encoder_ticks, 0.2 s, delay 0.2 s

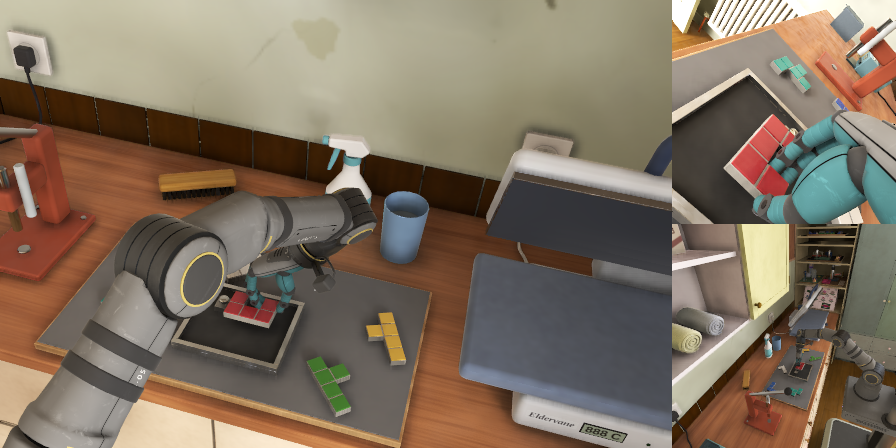R joints 12 48 -13 68 42 86 -124, 517 -68 918, -4 0 -100, -2 100 0, 19, tips 13 22 104, 18 53 106, 3 53 106. Torso joints 536. Base. Camera -159 -302 1656, 76 16 -62, 26 -96 8
2183,2596,1897,2823,2531,3028,638,19,13,22,104,18,53,106,3,53,106,536,0,0,2048

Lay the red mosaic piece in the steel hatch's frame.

2188,2603,1902,2819,2533,3031,625,4,13,38,99,17,42,102,3,47,103,536,0,0,2048
